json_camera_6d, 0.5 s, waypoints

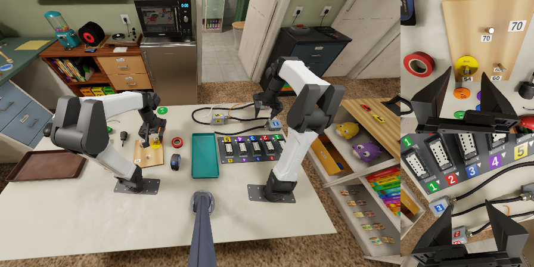R 327 -83 686, -2 60 80, -100 -8 4, 75. L -238 42 694, -1 58 82, -100 -5 2, 66. Camera 636, 0 -58 -81
{"right": {"position": [0.327, -0.083, 0.686], "rotation": [-0.092, 0.792, -0.603, -0.996, -0.083, 0.043], "gripper": 0.075}, "left": {"position": [-0.238, 0.042, 0.694], "rotation": [-0.054, 0.815, -0.577, -0.999, -0.049, 0.024], "gripper": 0.066}}

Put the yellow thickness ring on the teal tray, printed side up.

{"right": {"position": [0.327, -0.083, 0.686], "rotation": [-0.092, 0.792, -0.603, -0.996, -0.083, 0.043], "gripper": 0.075}, "left": {"position": [-0.238, 0.054, 0.712], "rotation": [-0.053, 0.815, -0.577, -0.999, -0.046, 0.028], "gripper": 0.066}}
